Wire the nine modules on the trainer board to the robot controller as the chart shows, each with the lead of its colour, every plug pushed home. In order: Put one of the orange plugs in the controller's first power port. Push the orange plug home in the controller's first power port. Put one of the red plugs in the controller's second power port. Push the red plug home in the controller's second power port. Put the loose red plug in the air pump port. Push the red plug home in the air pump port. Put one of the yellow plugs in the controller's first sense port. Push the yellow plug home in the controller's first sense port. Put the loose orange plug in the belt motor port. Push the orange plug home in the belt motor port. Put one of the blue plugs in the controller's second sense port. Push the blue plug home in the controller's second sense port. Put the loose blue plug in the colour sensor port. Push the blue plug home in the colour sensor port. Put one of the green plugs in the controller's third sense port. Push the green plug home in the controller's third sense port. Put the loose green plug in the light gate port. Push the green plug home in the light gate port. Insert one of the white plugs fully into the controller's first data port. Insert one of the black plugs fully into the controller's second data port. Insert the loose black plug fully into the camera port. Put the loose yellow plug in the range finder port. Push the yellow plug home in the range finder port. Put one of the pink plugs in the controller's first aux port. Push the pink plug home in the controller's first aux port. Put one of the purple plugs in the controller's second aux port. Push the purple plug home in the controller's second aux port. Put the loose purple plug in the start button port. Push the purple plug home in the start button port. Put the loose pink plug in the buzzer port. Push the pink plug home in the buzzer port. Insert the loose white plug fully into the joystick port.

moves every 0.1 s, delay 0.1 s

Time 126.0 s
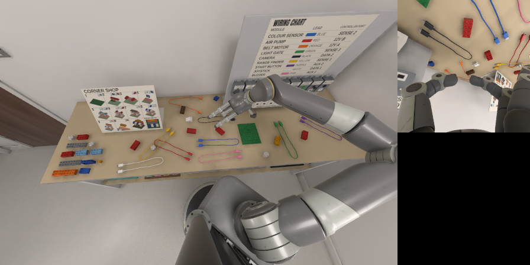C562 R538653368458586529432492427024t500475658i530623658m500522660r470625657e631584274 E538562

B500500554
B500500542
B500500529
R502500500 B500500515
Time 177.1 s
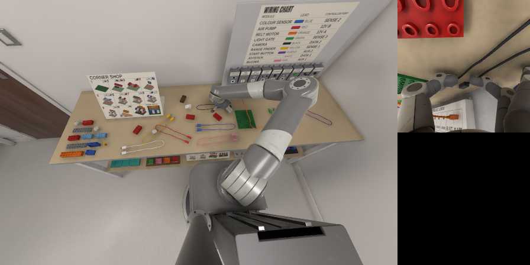C562 R549704417534587537435493575022t500476657i530625657m500521661r470624657e594593341 E496562

hold
Rt500500501
hold
Rt500499502
Rt500502502m500495500
Rt500504501
Rm500494500
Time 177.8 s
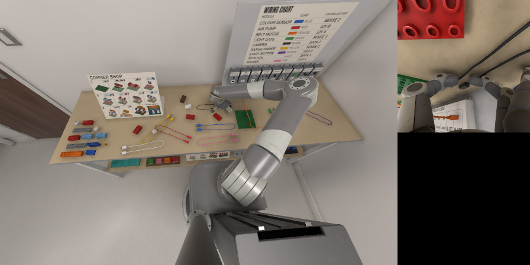C562 R549704417534587537435493575018t500478657i530625656m500519661r470624657e594593341 E496562

Rt500504501m500494500
Rt500503501m500494500
Rt500503501m500494500
R500503501t500503500m500494499
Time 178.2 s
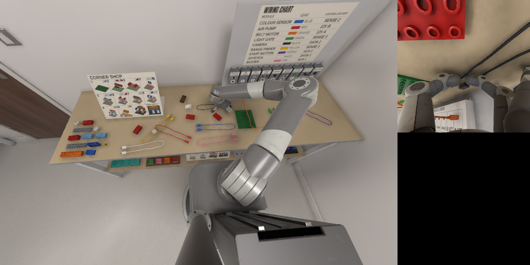C562 R549704417533587537435493575007t500482657i530625656m500512661r470624657e594593341 E496562

Rt500503500m500494499
Rt500504501m500494500
Rm500495500
Rt500504501
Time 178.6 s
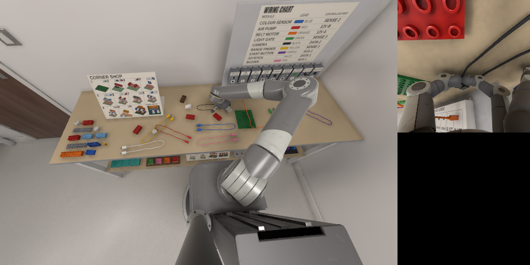C562 R549704417533587537435493575000t500485657i530625656m500506661r470624657e594594341 E496562

Rt500500501m500498499
Rt500506497i500496503m500488493r500498502
Rt500512493i500493506m500479485r500496504
Rt500517489i500493506m500472478r500493506
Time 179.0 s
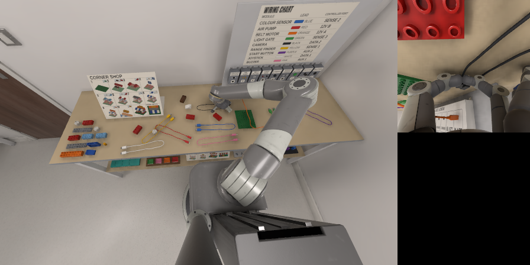C562 R549704417533587537435493575000t500486658i530624657m500505661r470624657e594593341 E496562

Ri500492506r500492506
Ri500492506r500492506
Rt500517489r500492506
Ri500492506r500492505
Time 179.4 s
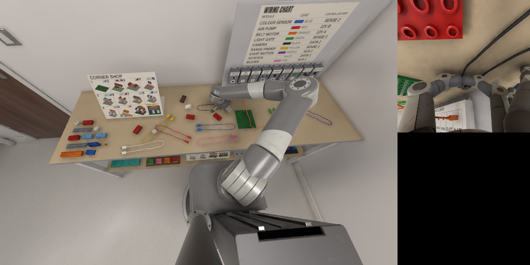C562 R549704417533587538435492575000t500486657i530621659m500505661r470614665e594594341 E496562

Rr500492505
Rr500492505
R501502499i500492506r500492505
R501500499r500492504
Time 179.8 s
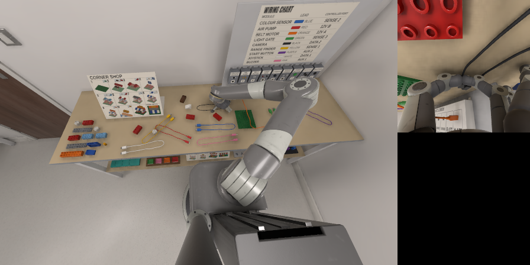C562 R549704417532587538435491575000t500486658i530621660m500505661r470605671e595594341 E496562

R501496499r500492504
R502492498t500517489i500492506m500472478r500494503
R502487496i500492506
R502482495t500516490i500492505m500474480r500498501
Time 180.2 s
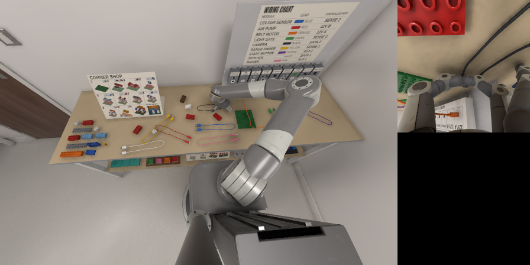C562 R549702416533587538435492575000t500486658i530614665m500505661r470596676e595592340 E496562

R502478494t500513492i500492505m500478484r500496502e505486491
R501476494t500510495i500492505m500483489r500494502
R499475496500498500500i500492505m500484489r500497501
R496476498500497500500t500511494i500492504m500481487r500501500
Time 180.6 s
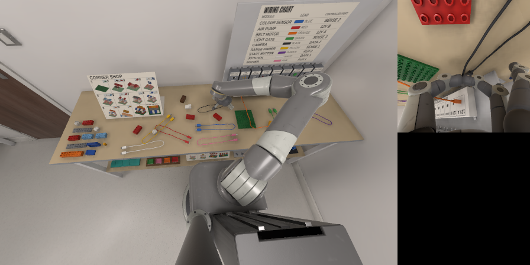C562 R550692414533586538434492575000t500486658i530604671m500505662r470591678e596586336 E496562

R493478501500496500500t500509495i500491504m500485490r500502499
R490482504500495500500i500493503r500502499e499492497
R486486508500493500500e497497501
R483490512500492500500i500499501r500502499
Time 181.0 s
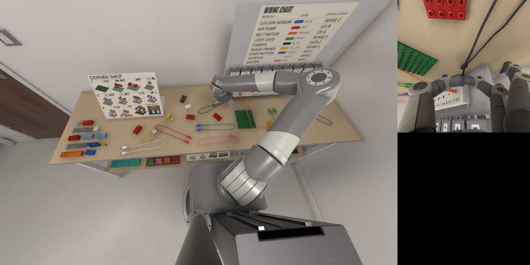C562 R546683415530586540429492570000t500486658i530594676m500505662r470593677e596580334 E496562

R479495516500490500500
R476499519500489500500
R475501521500489500500
R475501522500489500500t500511494m500482488e490511513
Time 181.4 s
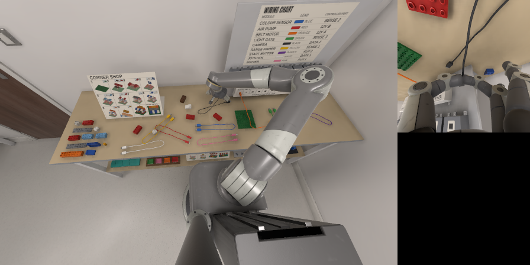C562 R536681422524587544419492558000t500486658i530594677m500505662r470594676e592580337 E496562

R474501522500489500500t500510494m500483488
R474501522501489501500m500484489
R474501522501489501500m500482488
R475501521501489500500t500512492m500480485
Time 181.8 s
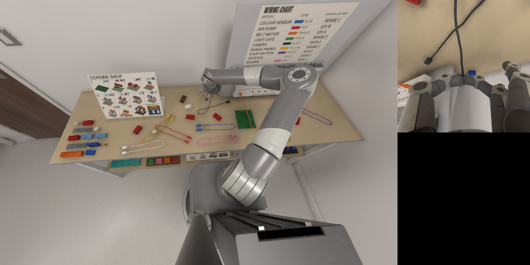C562 R524682432516587547410492544000t500486658i530594677m500505662r470594676e587584343 E496562

R476503520500489500500t500514491m500477483e490513511
R476504519500489501500t500515490m500475481
R480505516501491501500t500517489m500473478
R483507513501492500500t500518488m500472477
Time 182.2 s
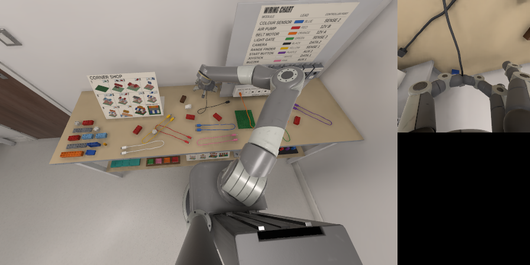C562 R513683441508587549404492528000t500486658i530594677m500505662r470594676e581589348 E496562

R485510510501494500500
R488513508500495501500t500515490i500499500m500476481r500499501
R491516505500496501500t500512492m500479485
R494518501501497500500t500509494i500497501m500484489r500497501e499514504
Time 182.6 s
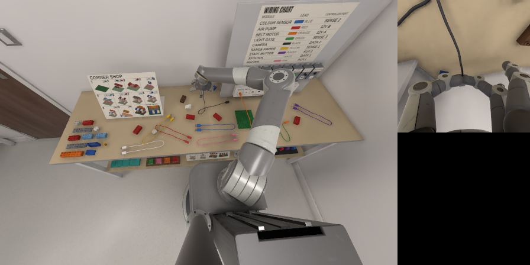C562 R507688445503587550402492520000t500487658i530593677m500505662r470594677e577594352 E496562

R496519499t500509495i500499500m500485490r500499500e500514503
R498518497i500501500
R499517497r500502499
R499515497
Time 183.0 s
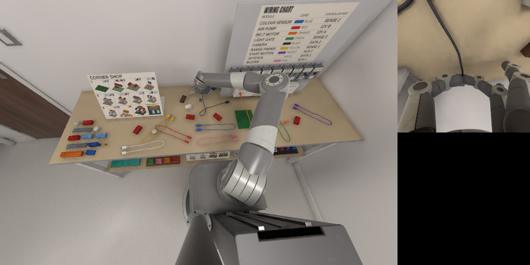C562 R506696445502586550402492518000t500486659i530593677m500505662r470592677e576599353 E496562

R500513497
R500510498r500501500
R500509498t500510494m500483488
R499509498t500511493i500499500m500481486
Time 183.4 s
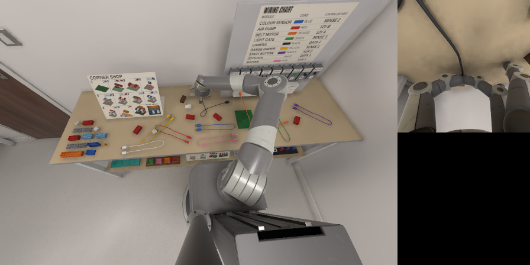C562 R505701444501586551402491518000t500486659i530596676m500505662r470594676e576602354 E496562

Rt500513492m500478484
R498507498t500515490m500476481
Rt500516489m500474479
Rt500518488m500472477
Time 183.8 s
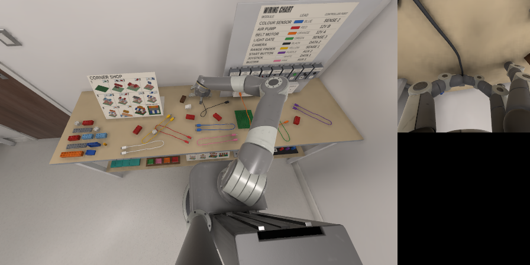C562 R505701444500586551402489518000t500486658i530597675m500505662r470594677e577603354 E496562

Rt500517488r500501500
Rt500508495i500503498m500485488r500508496
Rt500488505i500516491m500512503r500517491
Rt500478507i500524485m500533507r500527482
Rt500469508i500520487m500538507
